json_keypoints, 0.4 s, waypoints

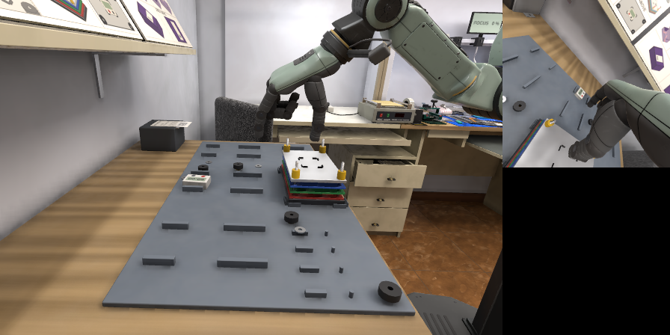R 583 140 143, 4 -22 -97, 100 10 2, 62, tips 20 2 149, 20 115 150, 8 52 90, -13 49 80. Base. Camera 569 716 281, 14 -92 -36, -99 -16 3
{"arm": {"points": [577.5, 166.8, 260.0, 541.9, 136.0, 142.2, 623.6, 143.9, 144.1], "thumb": [19.9, 2.3, 148.7], "index": [19.5, 114.6, 149.9], "middle": [7.8, 52.4, 89.7], "ring": [-13.3, 48.6, 79.6]}, "base": [0.0, 0.0, 0.000]}

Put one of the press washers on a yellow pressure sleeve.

{"arm": {"points": [603.5, 111.2, 271.4, 578.0, 90.1, 152.3, 636.4, 95.4, 153.3], "thumb": [20.4, 18.9, 134.9], "index": [19.5, 97.8, 143.0], "middle": [8.2, 52.5, 89.1], "ring": [-13.3, 48.2, 78.8]}}
